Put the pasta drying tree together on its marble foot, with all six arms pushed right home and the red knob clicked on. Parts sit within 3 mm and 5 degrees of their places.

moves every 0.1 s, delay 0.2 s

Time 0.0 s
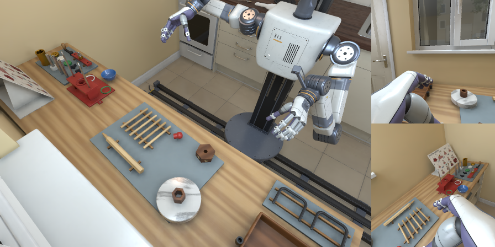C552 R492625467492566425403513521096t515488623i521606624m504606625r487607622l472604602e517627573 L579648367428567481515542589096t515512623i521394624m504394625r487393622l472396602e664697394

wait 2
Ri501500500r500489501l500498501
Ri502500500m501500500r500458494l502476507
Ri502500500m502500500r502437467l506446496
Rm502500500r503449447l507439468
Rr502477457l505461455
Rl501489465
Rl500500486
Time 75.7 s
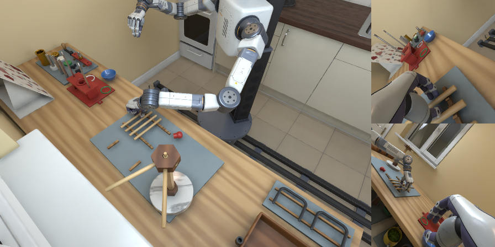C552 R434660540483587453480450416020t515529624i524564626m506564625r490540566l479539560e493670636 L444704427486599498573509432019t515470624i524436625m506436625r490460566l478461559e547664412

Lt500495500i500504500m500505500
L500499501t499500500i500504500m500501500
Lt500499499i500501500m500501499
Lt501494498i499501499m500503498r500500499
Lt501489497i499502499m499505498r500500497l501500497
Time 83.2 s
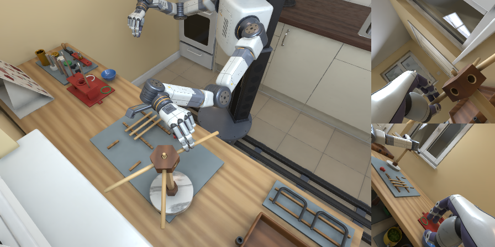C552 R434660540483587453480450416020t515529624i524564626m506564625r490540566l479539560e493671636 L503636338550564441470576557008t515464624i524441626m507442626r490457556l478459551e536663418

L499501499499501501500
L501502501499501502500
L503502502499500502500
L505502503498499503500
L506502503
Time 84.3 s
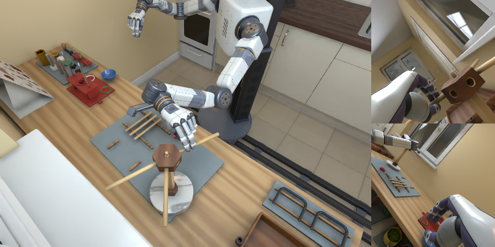C552 R434661540483587453480450416020t515529624i524564626m506564625r490540566l479539560e493671636 L504638338546564439466576555008t515465624i524442626m507442626r490457556l478459551e537665418

Lt500498500i500501500m500501500
Lt500501500i500499500m500499500
Lt500503500i500496500m500496500
Lt500505500i500495500m500495500
Lt500505500i500495500m500494500r500502503l500501502
Lt500503500i500497500m500497499r500501503l501502505
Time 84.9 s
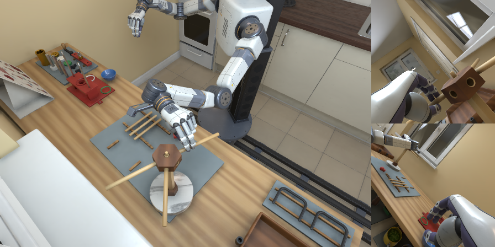C552 R434660540483587453480450416020t515529624i524564626m506564625r490540566l479539560e493671636 L504637338546564439466576555011t515466625i524440626m507440626r490457556l478459551e537665418

Lr500502507l500501504
L499499501t500502500i500498500m500498500r500501505
L495494506i500498500m500498500r500500503l500500502
L491488512500501500500r500500502
L489486514500504499500r500500502
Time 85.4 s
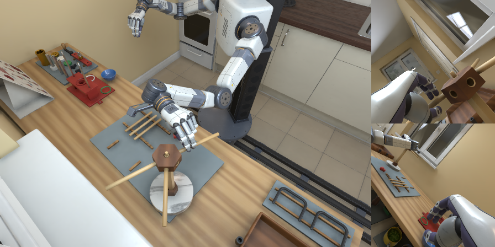C552 R434660540483587453480450416020t515529624i524564626m506564625r490540566l479539560e493671636 L504637338547564439466576555022t515472625i524435626m507434626r490459563l478460556e537664418

L489489513501508498500l501500502
L490496510501513497500r500500502
L491500508501517497500
L491502507501519496500l500500501
L491504507500519496500t501498500i500501500m500501500
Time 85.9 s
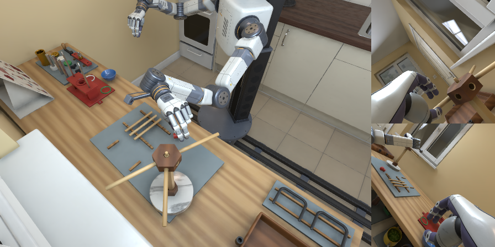C552 R434661540483587453480450416020t515529624i524564626m506564625r490540566l479539560e493671636 L498632345539564434476577560024t514473625i524433626m507433625r490459566l479460559e538668419

L490506507500519495500t501494499i500503499m499503499r500500499
L490507507501518495500t500499500i500501500m499500500r500501500e521512496
L490507508501518495500t500496499i500503499m500502499r500500499
L490508508501518495500t500501500i500499500m500499500r500501500
L490509508501518494500t500496499i500501500m500502500r500500499
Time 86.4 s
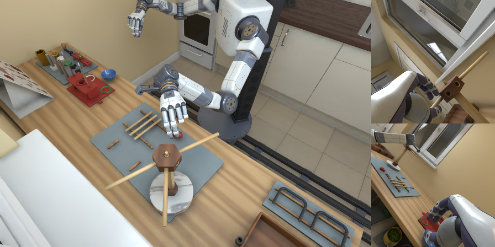C552 R434660540483587453480450416020t515529624i524564626m506564625r490540566l479539560e493671636 L492635348520562424504577564019t515469624i524435625m506435625r490460566l479461559e549675417

L490509508501518494500t501494498i500502499m500503499r500500497l500500497
L490510508501518494500m500503499l501500497
L490511509501518494500t500504501i500500501m500500501r500500501l500500501
L490511509501518493500r500500502l500500502
L490511510501518493500r500500502e523500493
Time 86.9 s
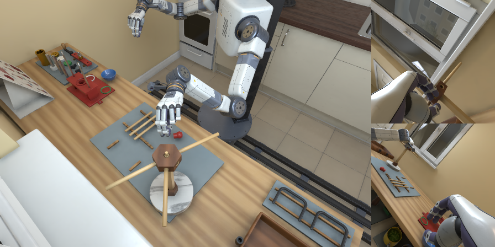C552 R434661540483587453480450416020t515529624i524564626m506564625r490540566l479539560e493671636 L487639352503562422530574560011t516464622i524438624m506438624r490460563l479460557e557679416

L489512510501518493500r500500501
L489513510501518493500
L489513511502518493500
L489513512502518492500
L490512512502517492500
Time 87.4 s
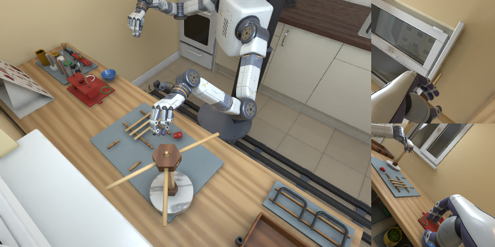C552 R434660540483587453480450416020t515529624i524564626m506564625r490540566l479539560e493671636 L480646358485564425560567545018t515470624i524436626m506436626r490460566l478460559e570679413

L489513512502517492500
L489514513502517492500
L488515514502517492500
L488515515502517492500
L488515515503517491500
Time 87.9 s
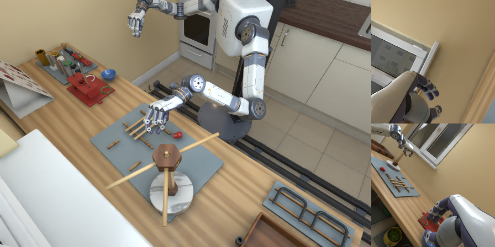C552 R434660540483587453480450416020t515529624i524564626m506564625r490540566l479539560e493671636 L474654365473570434580555524018t515470624i524436626m506436626r490460566l478460559e578675409

L488515516503517491500
L487516517503517491500
L487517518503517491500
L487516518504517491500
L486517520504517491500
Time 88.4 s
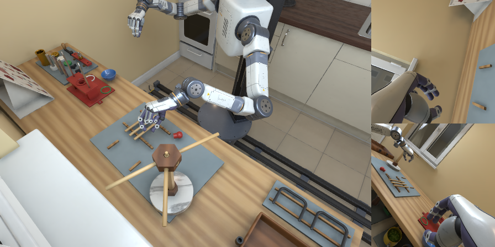C552 R434660540483587453480450416020t515529624i524564626m506564625r490540566l479539560e493671636 L468661373467577445591542503018t515470624i524436626m506436626r490460566l478460559e580669406

L486517522504516491500
L486518523505516491500
L485517523505516491500
L484518525505516490500
L484519526506516490500
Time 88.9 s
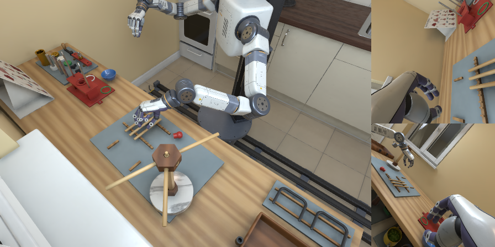C552 R434660540483587453480450416020t515529624i524564626m506564625r490540566l479539560e493671636 L460672386466586462593525475018t515470624i524436626m506436626r490460566l478460559e572666405

L484520527506516490500
L483520528506516491500
L482521529507515491500
L482523530507515491500
L483524528507514492500
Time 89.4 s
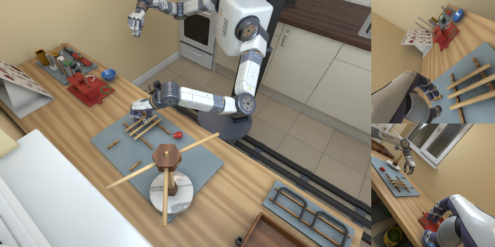C552 R434660540483587453480450416020t515529624i524564626m506564625r490540566l479539560e493671635 L452682401474595481586513450018t515470624i524436626m506436626r490460566l478460559e556667409

L484525525507513492500
L488523518506510494500
L492519510504507496500
L497511504502503498500
L499504501
